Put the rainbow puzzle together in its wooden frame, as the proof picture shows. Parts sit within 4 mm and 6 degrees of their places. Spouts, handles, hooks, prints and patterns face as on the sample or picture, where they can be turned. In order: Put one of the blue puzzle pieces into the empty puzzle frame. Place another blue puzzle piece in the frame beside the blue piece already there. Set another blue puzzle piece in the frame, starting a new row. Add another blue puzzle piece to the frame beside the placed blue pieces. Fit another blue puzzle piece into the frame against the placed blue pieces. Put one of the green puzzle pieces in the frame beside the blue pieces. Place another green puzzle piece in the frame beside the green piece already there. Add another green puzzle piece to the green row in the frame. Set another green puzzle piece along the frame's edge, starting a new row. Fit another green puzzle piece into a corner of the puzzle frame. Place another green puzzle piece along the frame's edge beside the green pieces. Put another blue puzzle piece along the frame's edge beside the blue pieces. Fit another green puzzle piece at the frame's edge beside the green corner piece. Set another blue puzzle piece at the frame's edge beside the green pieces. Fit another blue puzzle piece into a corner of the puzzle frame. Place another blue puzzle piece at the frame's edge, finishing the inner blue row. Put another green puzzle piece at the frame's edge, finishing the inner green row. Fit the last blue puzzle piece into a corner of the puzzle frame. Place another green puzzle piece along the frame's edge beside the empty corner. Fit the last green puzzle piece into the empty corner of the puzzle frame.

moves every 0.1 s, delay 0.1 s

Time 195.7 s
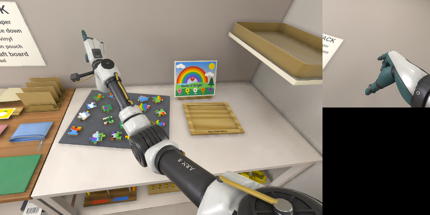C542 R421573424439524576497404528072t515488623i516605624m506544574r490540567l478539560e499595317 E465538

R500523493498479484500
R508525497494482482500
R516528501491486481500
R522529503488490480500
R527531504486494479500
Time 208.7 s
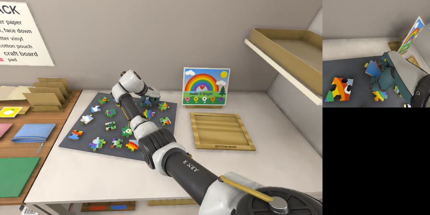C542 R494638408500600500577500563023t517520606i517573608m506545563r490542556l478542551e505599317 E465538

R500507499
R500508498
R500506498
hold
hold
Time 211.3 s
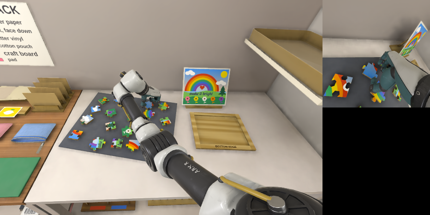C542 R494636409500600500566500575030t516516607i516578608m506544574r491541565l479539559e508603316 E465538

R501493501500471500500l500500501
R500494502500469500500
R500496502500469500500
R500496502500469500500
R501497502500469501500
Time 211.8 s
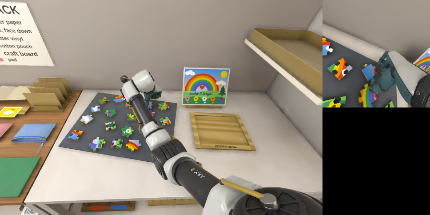C542 R494635410500600500525500597030t516516607i516578608m506544574r491541566l479539560e515609314 E465538

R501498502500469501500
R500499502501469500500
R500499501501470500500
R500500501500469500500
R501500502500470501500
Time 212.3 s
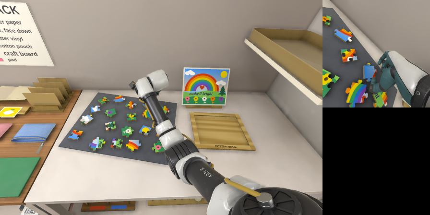C542 R494635412501600500468500595030t516516607i516578608m506544574r491541566l479539560e527610317 E465538

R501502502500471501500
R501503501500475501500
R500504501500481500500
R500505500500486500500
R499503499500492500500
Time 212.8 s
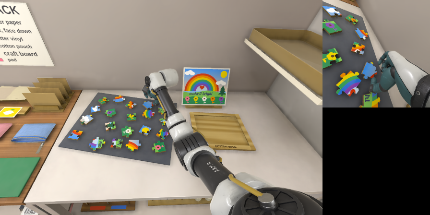C542 R494637413500600500436500577030t516516607i516578608m506544574r491541566l479539560e532607320 E465538

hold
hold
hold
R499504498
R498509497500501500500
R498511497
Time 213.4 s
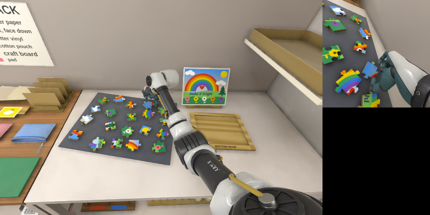C542 R494640412500600499433500574030t516516607i516578608m506544574r491541566l479539560e532607321 E465538

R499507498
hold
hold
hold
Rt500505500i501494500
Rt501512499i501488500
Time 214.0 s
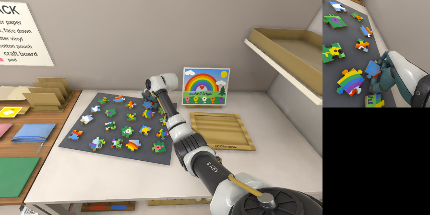C542 R494642412500600500433500574029t516516607i516577608m506544574r491541566l479539560e532607320 E465538

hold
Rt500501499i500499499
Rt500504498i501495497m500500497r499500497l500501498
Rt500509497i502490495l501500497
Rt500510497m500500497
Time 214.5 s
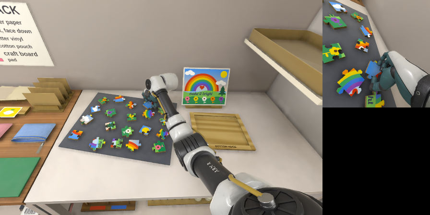C542 R494642412500600500433500574023t517520606i517573608m506544572r490541564l479539558e532607320 E465538

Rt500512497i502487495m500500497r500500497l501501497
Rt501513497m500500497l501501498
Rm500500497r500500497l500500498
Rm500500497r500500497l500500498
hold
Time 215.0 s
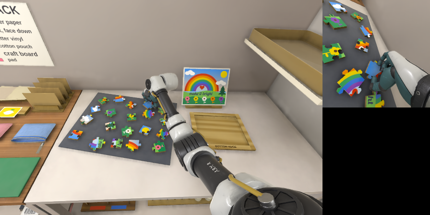C542 R494642412500600499433500574023t517520607i517573608m506544568r490540561l479540555e532607320 E465538

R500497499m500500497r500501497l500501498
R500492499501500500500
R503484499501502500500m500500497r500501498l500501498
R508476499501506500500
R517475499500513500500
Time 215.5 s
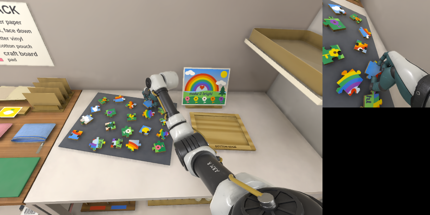C542 R495638412500600500435500576023t517520607i517573608m506544564r490541557l478541552e533607320 E465538

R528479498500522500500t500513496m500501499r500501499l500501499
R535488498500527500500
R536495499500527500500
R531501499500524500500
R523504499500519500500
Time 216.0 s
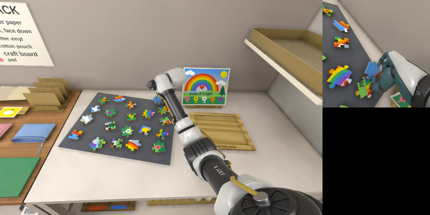C542 R509633413500600500467500594024t517520607i517573608m506545563r490542556l478542551e540610318 E465538

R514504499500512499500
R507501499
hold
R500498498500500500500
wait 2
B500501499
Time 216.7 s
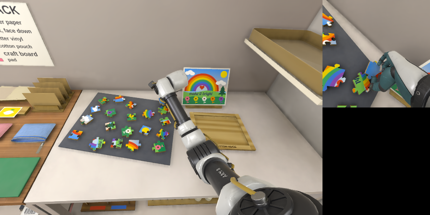C542 R514635413500600500481500598024t517520607i517573608m506545563r490542556l478542551e543612316 E465538

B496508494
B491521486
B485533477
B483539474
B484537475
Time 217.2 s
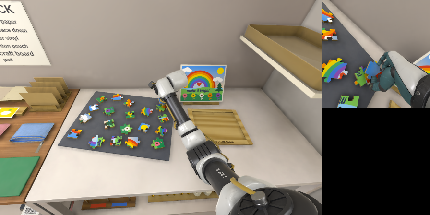C542 R514635411500600500481500598024t517520607i517573608m506545563r490542556l478542551e542612314 E465538

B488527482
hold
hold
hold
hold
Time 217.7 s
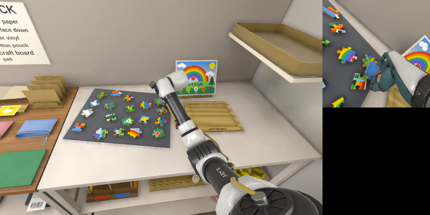C542 R515634414500600500481500598024t517520607i517573608m506545563r490542556l478542551e544612318 E465538

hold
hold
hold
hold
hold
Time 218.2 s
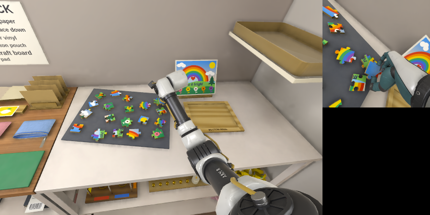C542 R514634413500600500481500598024t517520607i517573608m506545563r490542556l478542551e543612317 E465538

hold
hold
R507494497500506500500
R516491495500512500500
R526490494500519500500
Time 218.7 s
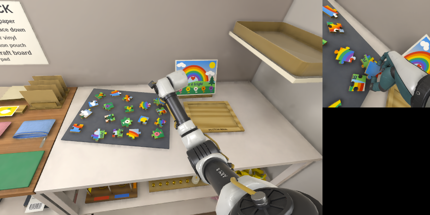C542 R516634412500600500486500599024t517520607i517573608m506545563r490542556l478542551e544612316 E465538

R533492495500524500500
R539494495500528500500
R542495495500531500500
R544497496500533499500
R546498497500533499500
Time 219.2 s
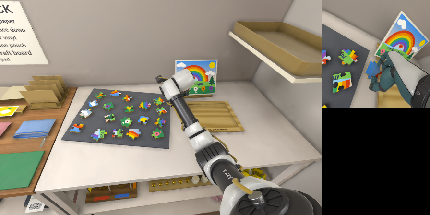C542 R531631411499600500525500597024t517520607i517573608m506545563r490542556l478542551e551612315 E465538

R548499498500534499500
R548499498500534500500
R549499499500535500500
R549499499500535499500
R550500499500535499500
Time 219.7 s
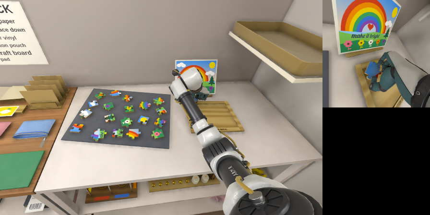C542 R555632410499600500574500568024t517520607i517573608m506545563r490542556l478542551e555608318 E465538

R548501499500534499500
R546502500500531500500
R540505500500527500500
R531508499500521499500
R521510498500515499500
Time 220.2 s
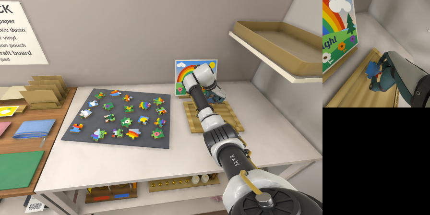C542 R580634411499600500599501515024t517520607i517573608m506545563r490542556l478542551e553596327 E465538

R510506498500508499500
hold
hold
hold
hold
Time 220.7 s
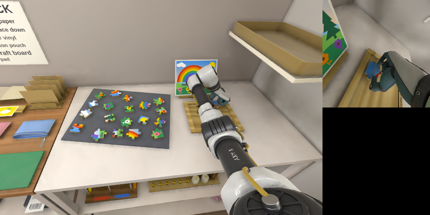C542 R584637411500600500600500504024t517520607i517573608m506545563r490542556l478542551e552594328 E465538

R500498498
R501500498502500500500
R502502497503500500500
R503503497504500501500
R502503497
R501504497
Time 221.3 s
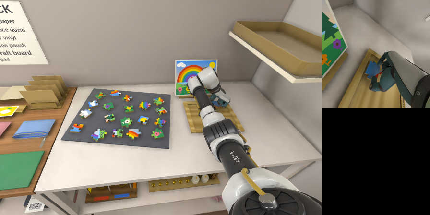C542 R585639411500600504600500505024t517520607i517573608m506545563r490542556l478542551e554596327 E465538

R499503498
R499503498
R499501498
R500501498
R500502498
